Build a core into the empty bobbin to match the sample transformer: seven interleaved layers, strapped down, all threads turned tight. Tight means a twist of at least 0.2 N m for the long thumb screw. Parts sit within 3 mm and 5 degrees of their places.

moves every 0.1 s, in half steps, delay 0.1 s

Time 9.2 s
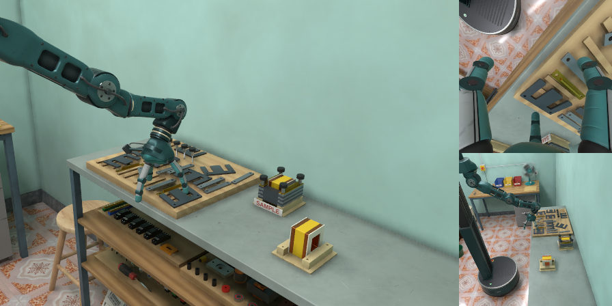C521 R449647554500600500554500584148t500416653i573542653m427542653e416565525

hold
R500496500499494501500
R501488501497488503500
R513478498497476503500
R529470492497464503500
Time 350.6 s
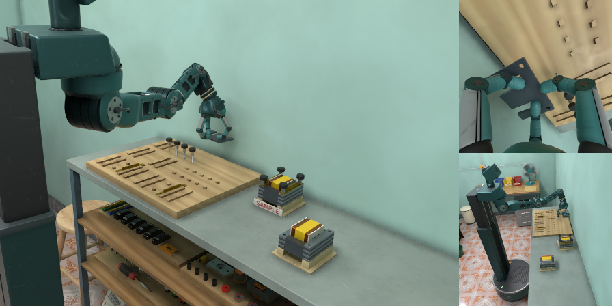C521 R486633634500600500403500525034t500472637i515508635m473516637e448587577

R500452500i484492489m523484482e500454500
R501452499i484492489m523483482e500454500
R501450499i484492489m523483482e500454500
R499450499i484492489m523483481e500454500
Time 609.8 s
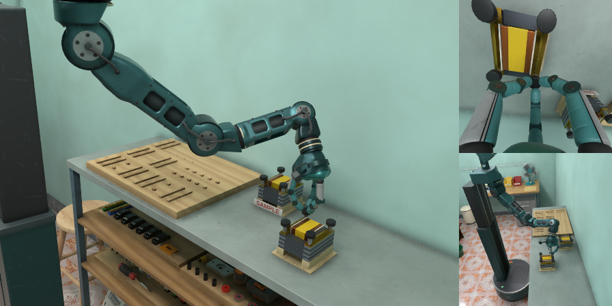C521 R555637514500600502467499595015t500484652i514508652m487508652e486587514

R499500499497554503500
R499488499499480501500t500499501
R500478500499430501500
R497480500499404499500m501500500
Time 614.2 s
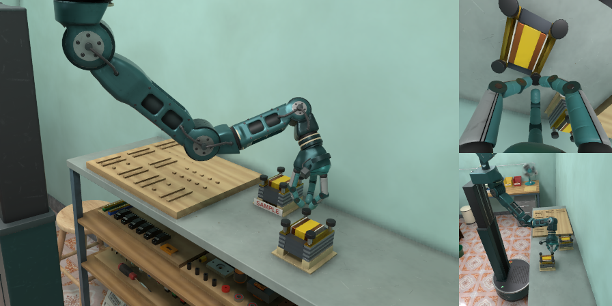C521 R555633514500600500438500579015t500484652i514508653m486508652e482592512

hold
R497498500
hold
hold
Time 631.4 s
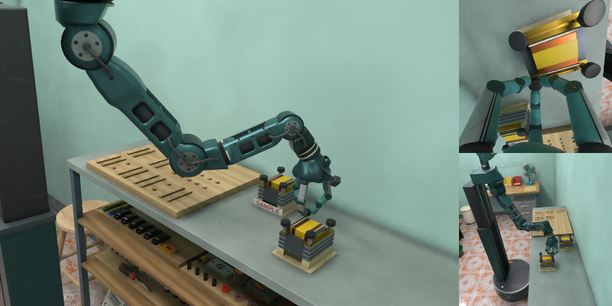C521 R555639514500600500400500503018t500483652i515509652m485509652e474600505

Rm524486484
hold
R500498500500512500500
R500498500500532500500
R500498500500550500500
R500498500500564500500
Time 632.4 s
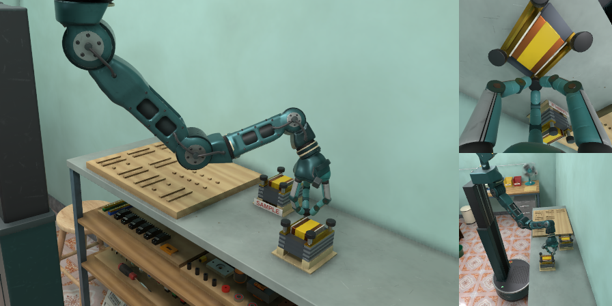C521 R555639514500600500420500560018t500483652i515508651m485509652e478596510

R500498500500574500500t500522488i474485482m527484481
R500498500499574501500t500524486i471483479m530482478
R500498500500576500500t500527484i469482475m533481474
R500498500500576500500
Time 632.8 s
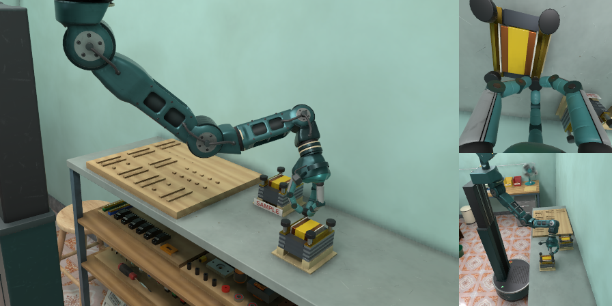C521 R554639514500600500462500593017t500483652i514508651m485509652e484589514

R500498500500570500500
R500498500500560500500
R501498499500544500500
hold
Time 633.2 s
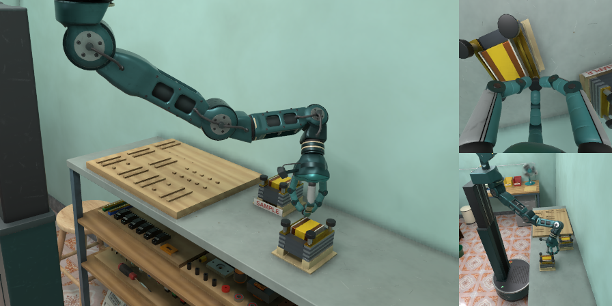C521 R554639514500600500511500599017t500483652i514508651m485509652e492578515

hold
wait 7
Rt500514493i483490490m518489490
Rt500499500i499500500m501500500
Ri501500500m499500500
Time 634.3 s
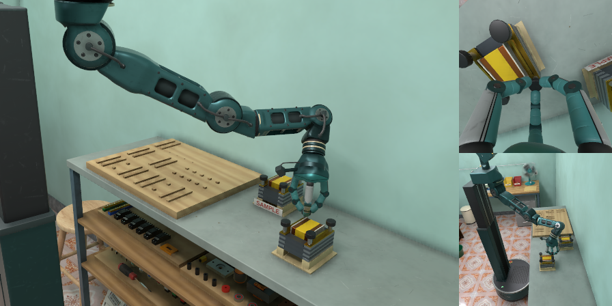C521 R554639514500600500520500598017t500483652i514508651m485509652e494574515

R500498500t500499500i501500500m499501500
Rt500498499i501500499m499501499
Rt500497500i501501499m498501499
hold
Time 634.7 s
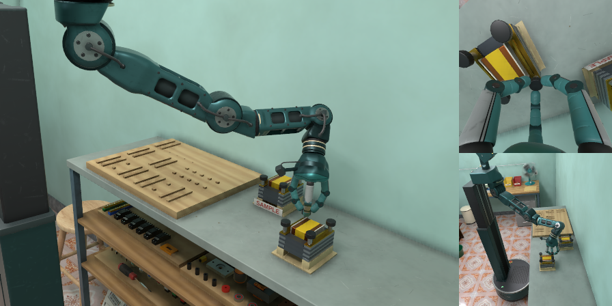C521 R555638514500600500520500598023t500481651i517510652m482510652e494574515

Rt500499500
hold
Rt500499501i501501501m499501501
Rt500498501
Ri502501501
hold
R500498500t500505500i496498500m504497500
R500492500
R501482499t500505500m505497500
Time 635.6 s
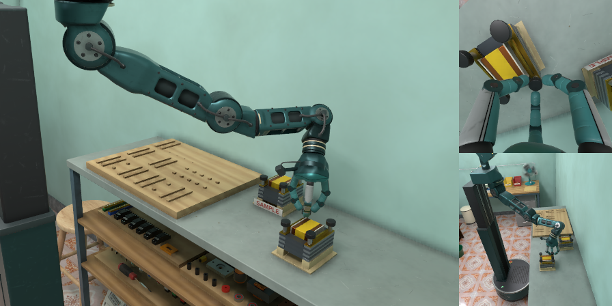C521 R555638514500600500520500598025t500480653i518510652m482511653e494574515

R500472497500496500500t500503499i496498499m504498499
R498466490500486500500t500513494i484491491m516491491
R499466480501472501500t500503499i497498499m504498498
R499472469500456503500t500509496i489494494m511493494
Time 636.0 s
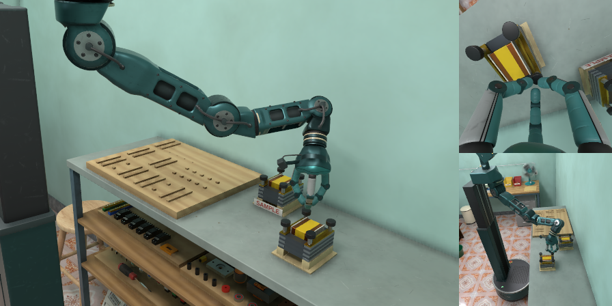C521 R555632513500600500513500599003t500489649i508505649m492505649e493577515

R497484459500440500500t500494503i507504504m493504504
R494498454500432500500
R494508451500428500500t500494503
R494508448499426499500
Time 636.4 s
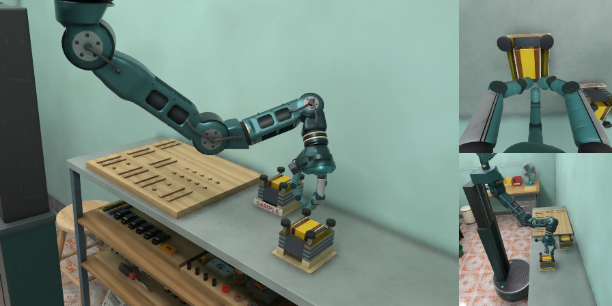C521 R554629504499600501469499595012t500485652i512507651m488507651e487587510

R494502448499426499500
R494496448500426500500
R494494448500426500500
R494498451500432500500
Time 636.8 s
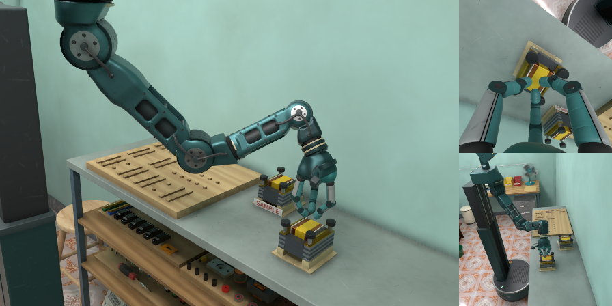C521 R553630493499600500424499565015t500484652i514508652m486508652e480596502

R496506458500440500500
R497512468501452499500
R498514479501468499500
R500510489500484500500
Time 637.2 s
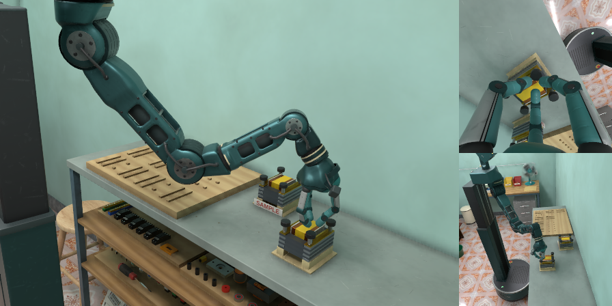C521 R552631485500600500405500530015t500484652i514508652m486508652e476600494

hold
hold
hold
hold
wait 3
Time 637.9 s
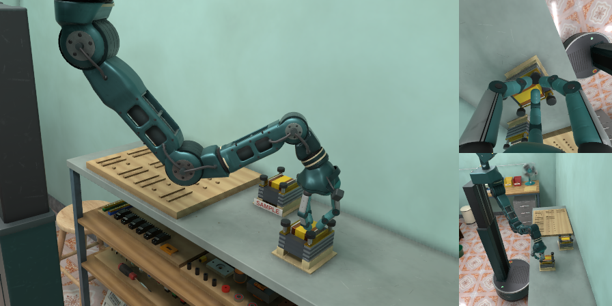C521 R552632484500600500403500526015t500484652i514508652m486508652e475600493

R499514501
R499528501
R497530500
R500522500499506499500
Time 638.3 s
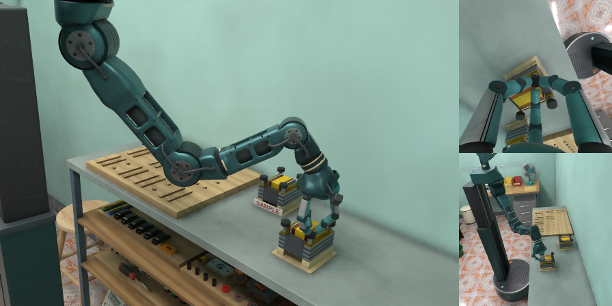C521 R552636484499600500403499526015t500484652i514508652m486508652e474601493

R500512500500546500500
R499510501501590501500i500500501
R500510500501612501500t500501500
R500510500499616501500t500504498i495497498m504498498
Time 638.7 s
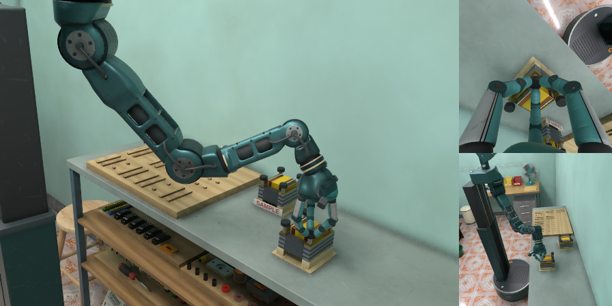C521 R552637484500600501423500564016t500484652i514508652m486508652e475600495

R500508500499618501500t500505498i493496496m506497497
R500508500499618501500
R500508500500618503500
R500506500500602503500
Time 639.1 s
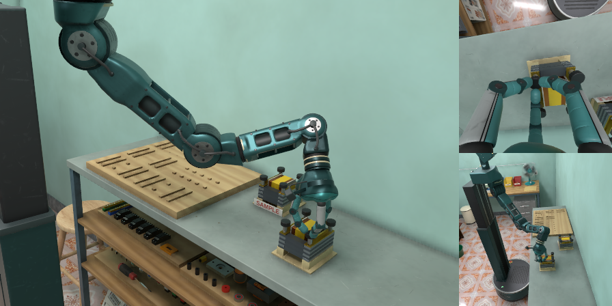C521 R552637484501600501497499600013t500485652i513508651m487508651e485591499

R500492500499524501500
R500478500499438501500t500505498i494497498m505497498
R499478499499394501500i493496496m506497497
R496486499500384500500t500495502i504502503m496502503
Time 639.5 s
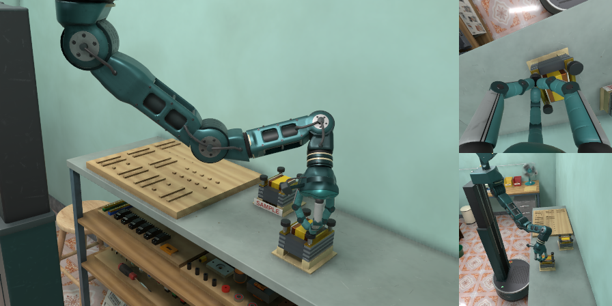C521 R553634484500600500495500600004t500490650i509505649m491505649e488587499

R496496499500384500500
R499502499500386500500
R501520499500386500500
R501532499499400499500
